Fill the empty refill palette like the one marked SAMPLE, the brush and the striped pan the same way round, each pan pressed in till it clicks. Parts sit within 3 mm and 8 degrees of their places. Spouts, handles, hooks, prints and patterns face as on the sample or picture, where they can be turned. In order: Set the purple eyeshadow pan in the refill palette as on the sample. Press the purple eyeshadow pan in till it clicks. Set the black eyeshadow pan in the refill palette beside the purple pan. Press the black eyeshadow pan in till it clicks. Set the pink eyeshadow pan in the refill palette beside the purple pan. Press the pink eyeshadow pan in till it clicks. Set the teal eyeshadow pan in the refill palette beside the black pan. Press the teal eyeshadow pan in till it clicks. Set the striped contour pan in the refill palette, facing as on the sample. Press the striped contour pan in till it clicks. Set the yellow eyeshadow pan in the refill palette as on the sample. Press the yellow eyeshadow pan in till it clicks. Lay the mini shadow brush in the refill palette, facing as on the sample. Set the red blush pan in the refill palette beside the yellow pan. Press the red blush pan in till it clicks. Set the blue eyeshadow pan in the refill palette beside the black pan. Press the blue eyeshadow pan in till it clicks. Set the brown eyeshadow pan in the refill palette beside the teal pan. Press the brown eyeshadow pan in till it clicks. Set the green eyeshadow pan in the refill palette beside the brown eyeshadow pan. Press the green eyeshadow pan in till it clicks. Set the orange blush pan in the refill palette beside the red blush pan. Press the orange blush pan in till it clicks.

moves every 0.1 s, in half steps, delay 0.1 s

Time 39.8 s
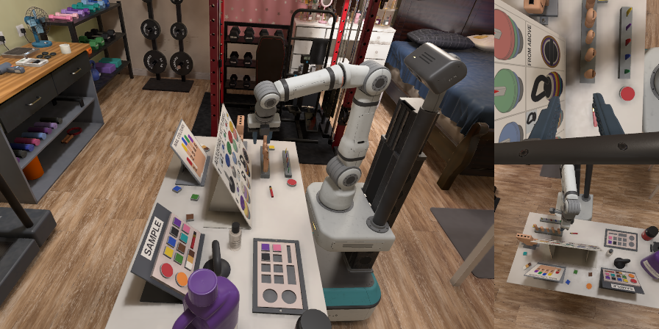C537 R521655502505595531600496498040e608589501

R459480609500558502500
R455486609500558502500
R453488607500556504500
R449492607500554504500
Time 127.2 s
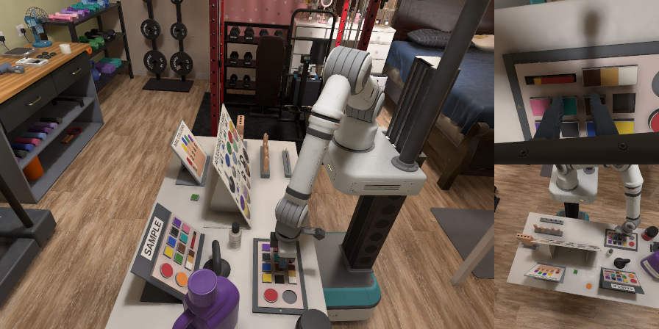C537 R538699395502600509498510400032e563561429

R500528502
R500532502502500500500
R500532502
R500532502
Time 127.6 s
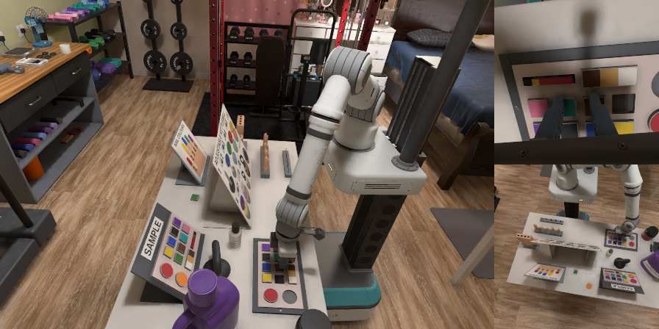C537 R538700395501600507498507400031e563561429

hold
R500532502
R500530502
R500516502
R498498502
R486472500
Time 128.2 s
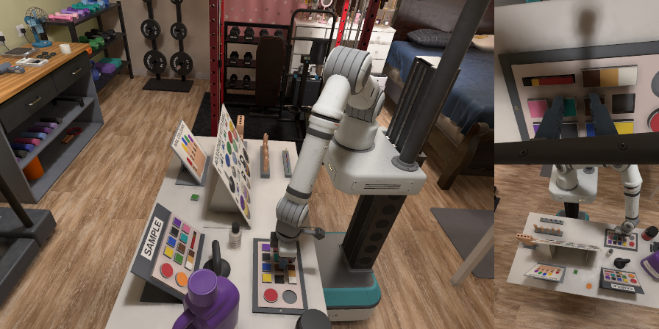C537 R538700395501600507498507400032e563561429

R468444498504500500508
R448424497
R430422493
R414432489500502498500
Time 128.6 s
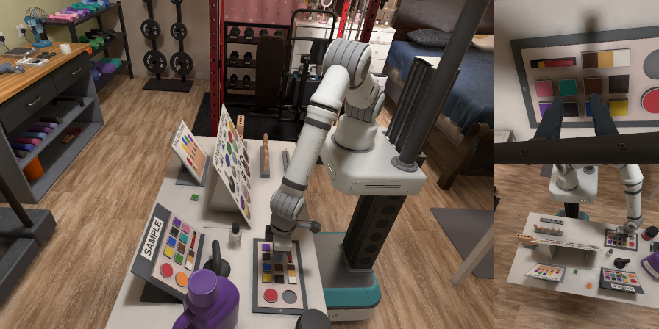C537 R532690395501600509498509400034e563556433

R406444489
R400456493498504498500
R396464495498504498500
R392470501496504498500
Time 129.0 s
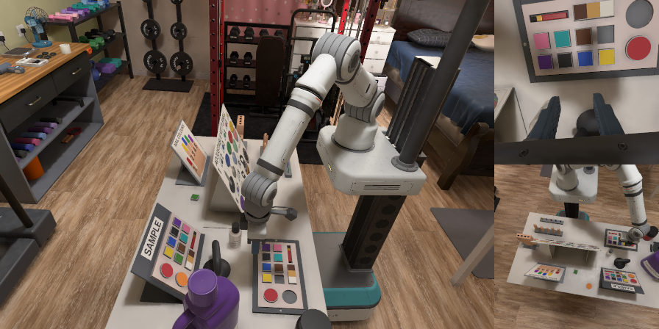C537 R511677392503600508496509400041e554557440

R392476507496504498500
R392482515496504498500
R394488525498504498500
R398494539498504498500
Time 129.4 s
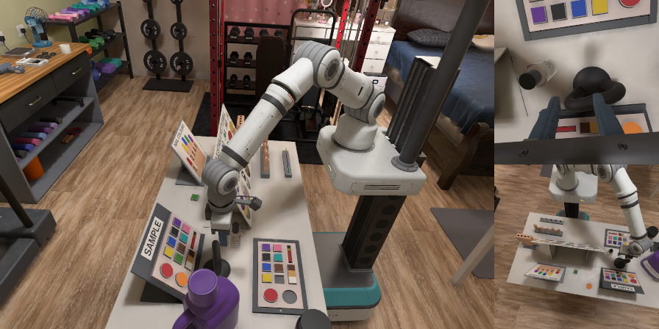C537 R491673394505600506494507400041e546563443

R403496549496504498500
R413500563496504500500
R423504575496504500500
R437508587498504498500
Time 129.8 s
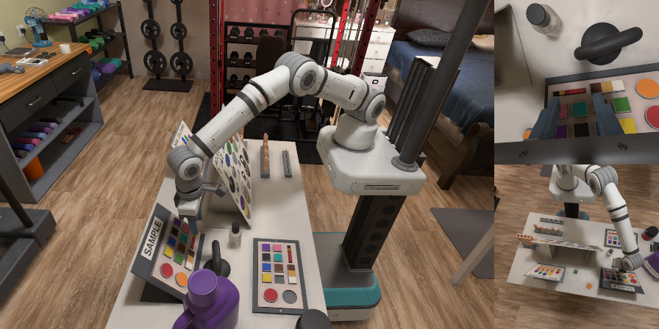C537 R471672404507600504491505401041e536572449

R447510595496504498500
R461516602496504498500
R471518606498506500500
R483522606498504500500
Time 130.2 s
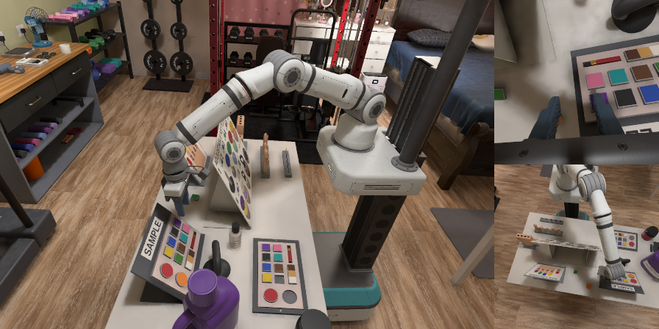C537 R460674423509600501488502401041e529573460

R491526606498504500500
R501532606498504498500
R507538602
R511546592
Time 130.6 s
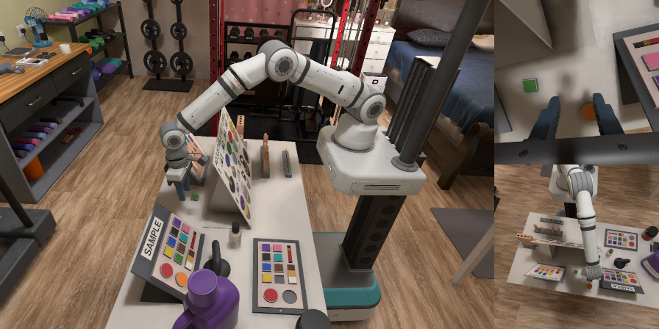C537 R457680445509600499485500401041e525570471

R513552578
R513552560500500500500
R511548542
R506538526
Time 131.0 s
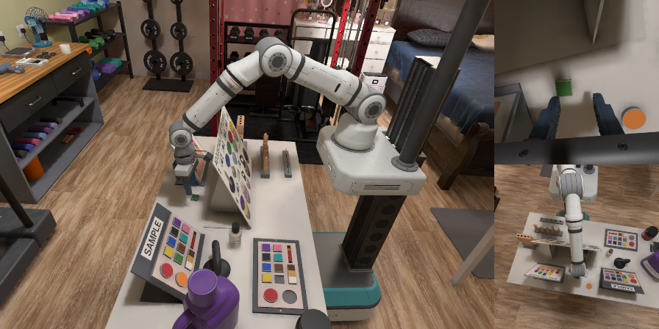C537 R460690461510600499485500401041e523570479

R504528514
R502514506
hold
hold
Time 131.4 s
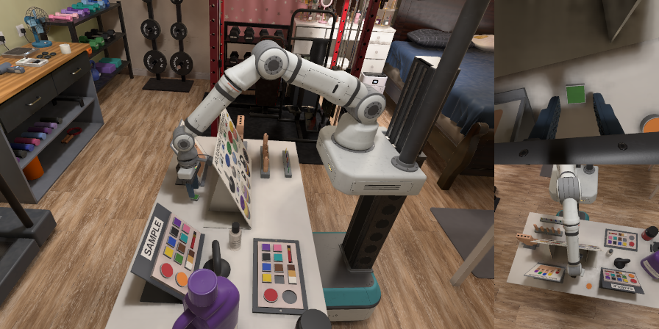C537 R461696465510600499485500401041e521573481

R502508500500502500500
R502518498
R502524498500502500500
R502524498
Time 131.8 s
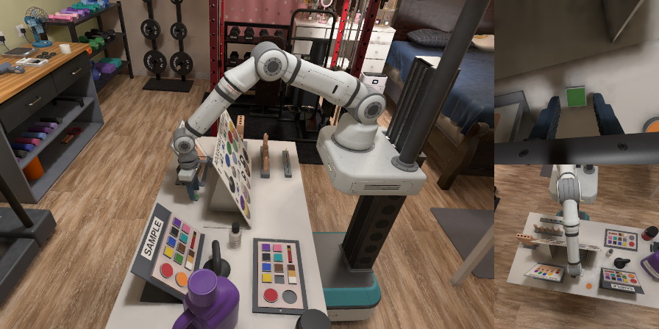C537 R461698465510600499484500401041e520574481

R502518500
R500510500500500500481
R500504500
R502502502
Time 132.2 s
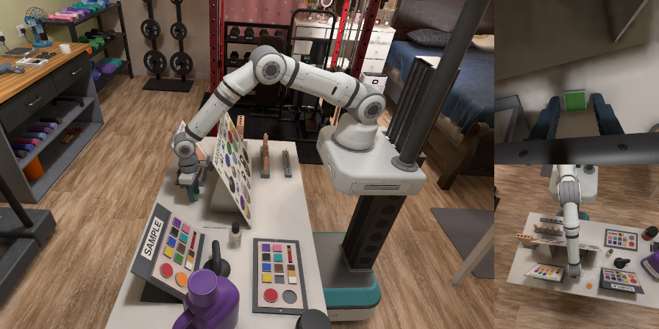C537 R461702465510600499483500401035e519577480

hold
R500500504
hold
R500500502500500500494
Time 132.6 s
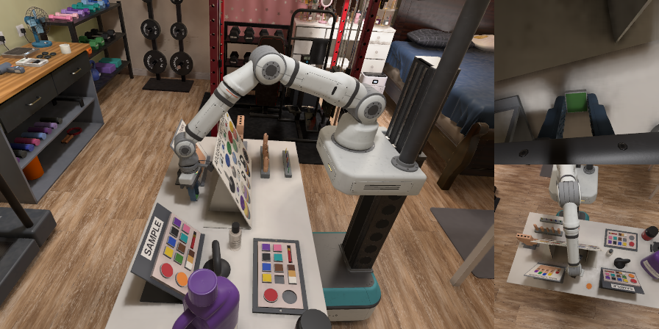C537 R461702465510600499483500401027e519577481

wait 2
R498484492
R496466484
R492446468502498502500
R489436454
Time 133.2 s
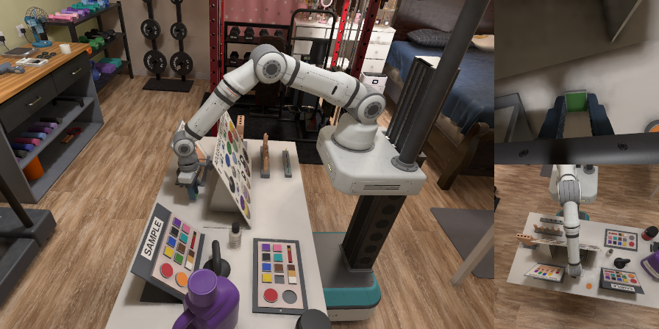C537 R461699464510600499483500401027e520575480

R487428434502496500500
R487424418
R493428406502496498500
R499436400502496498500
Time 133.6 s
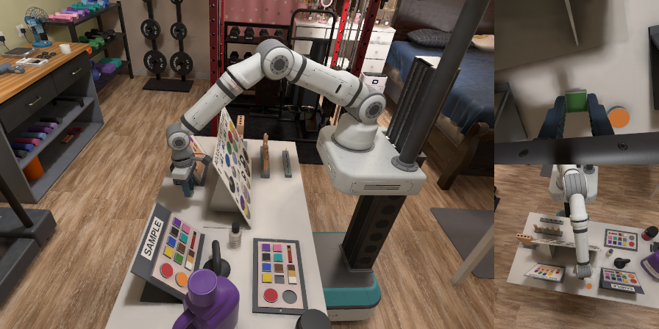C537 R458685452509600500486502401027e524570474

R503444396502496500500
R509450392502496500500
R521458392502496500500
R531464392504494500500
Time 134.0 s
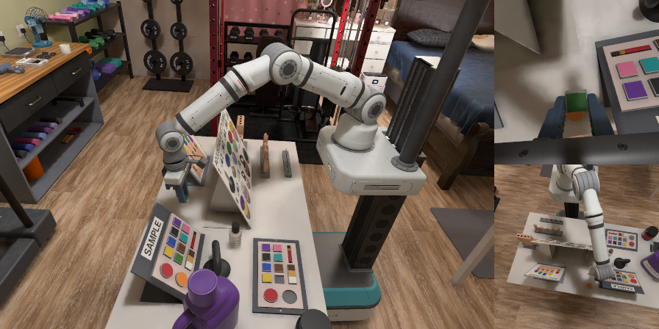C537 R459672430510600502488504401027e528571463

R545472395
R559480401502496500500
R575490413502496502500
R589500427502494502500
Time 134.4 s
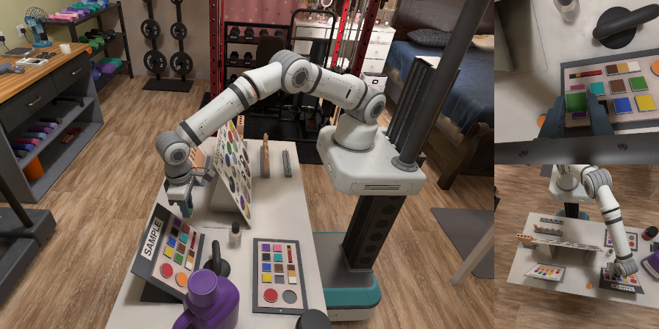C537 R469666406509599505492506401027e536570449

R599512443502496504500
R605520457502496504500
R610528469502496504500
R610534477504496504500
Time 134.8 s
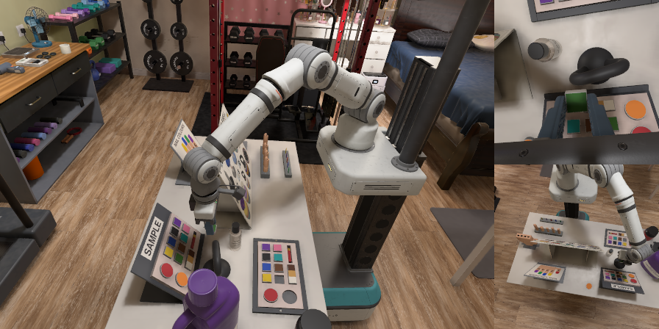C537 R487669396506600507495507400027e544563444

R608540483504496506500
R606546485502496506500
R604552483
R600558479500498502500
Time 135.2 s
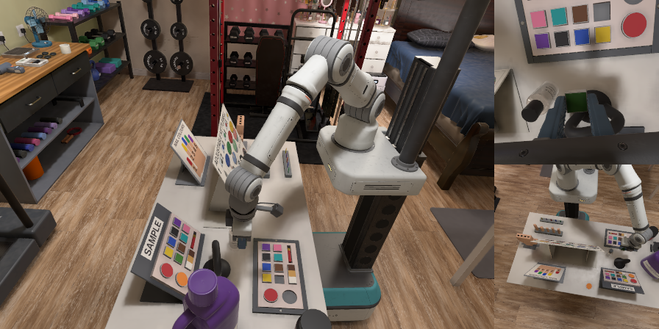C537 R509677392502600509497509400027e555557439

R588562473500500502500
R576562469500500502500
R558554465
R542544465
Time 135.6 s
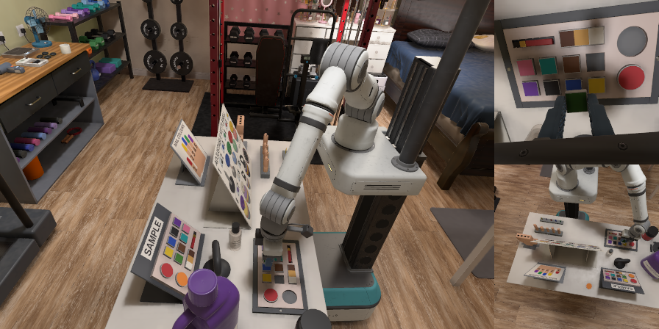C537 R529691385500600510498510400027e563562429

R526532474
R518522482
hold
R502502496
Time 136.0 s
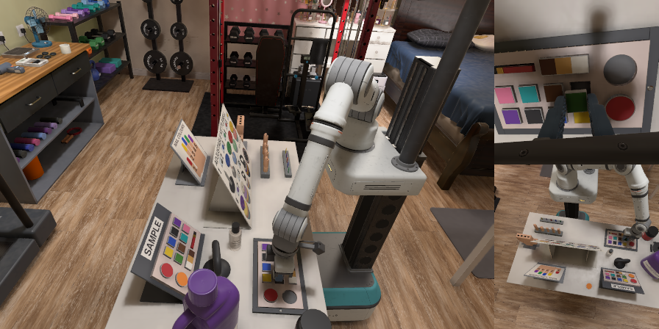C537 R534696381500600510498510400027e565566425

hold
R500500500
R500500500500500502500
R502506500
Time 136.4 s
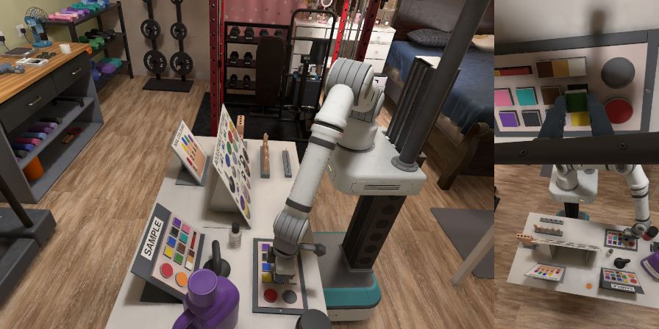C537 R535697380500600509498509400027e565566425

R502512500500500504500
R502516500
R504512500
R506506498
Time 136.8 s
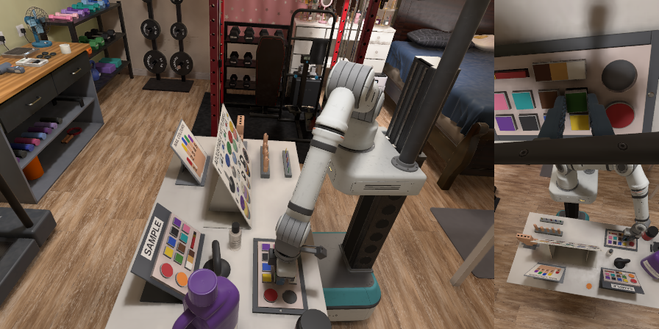C537 R535699380498600509497509400027e565567424

R508506496
hold
R504506498
hold
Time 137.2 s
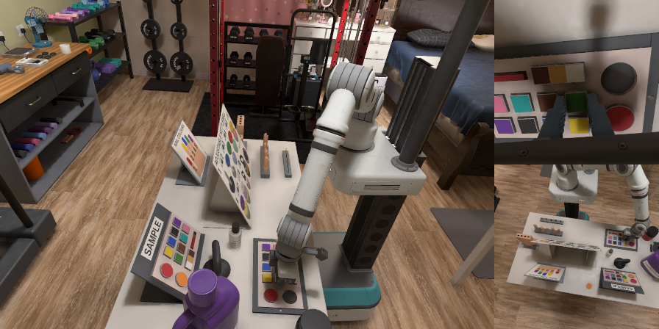C537 R536700380498600510497510400027e566568423

hold
R504504498500498498510
R502504498500498498506
R502504500500500500500
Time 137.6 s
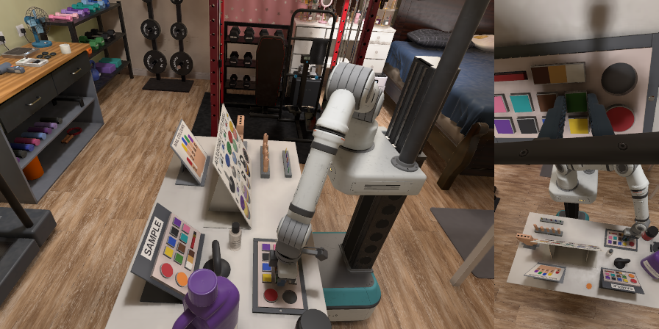C537 R536700380498599510498510400031e566568423

R498498502
R498490504
R496484508
R488486524
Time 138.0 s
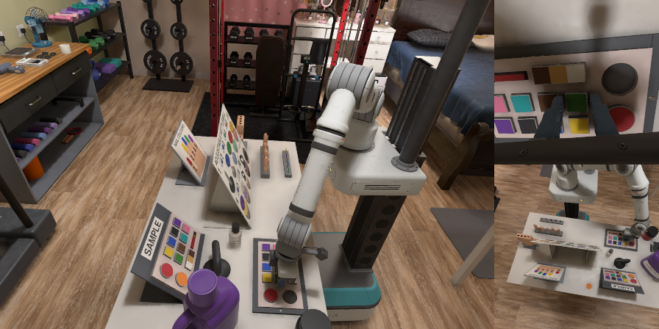C537 R536699380498599510498510400033e566568423

R480492538
R484502530
R494510514
R500520502
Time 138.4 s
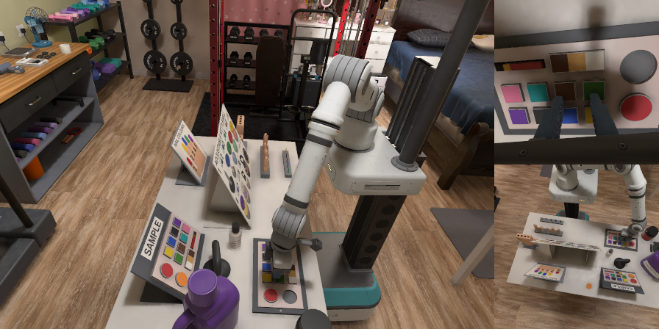C537 R533699386498600510498510400033e563565426

R500524500
R500530502
R500534502
R500534502
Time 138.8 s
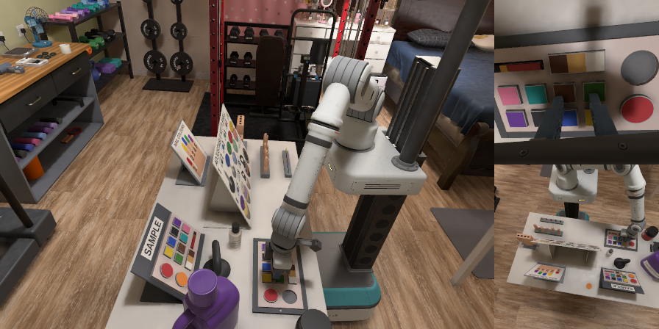C537 R533700386498600508498508400031e563566426

hold
hold
R500516502
R498498502
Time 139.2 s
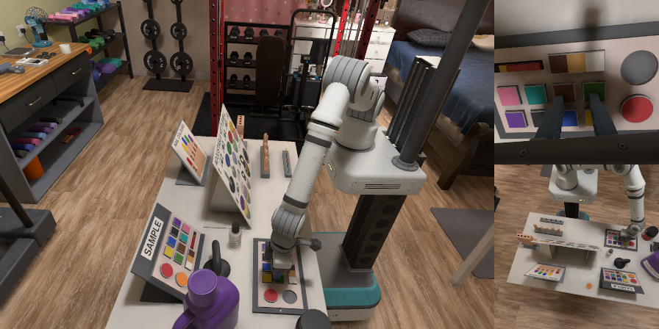C537 R533700386498600507498507400032e563566426

R484474508506506498500
R464448514502514498522
R444428519500524496500
R430422519498534494500
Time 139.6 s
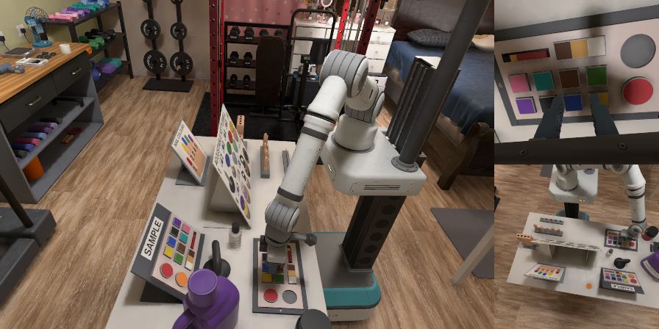C537 R528693388500600509492509401033e562563429

R418426517496540492500
R412434519496542492500
R406442519496544492500
R404448519494546492500
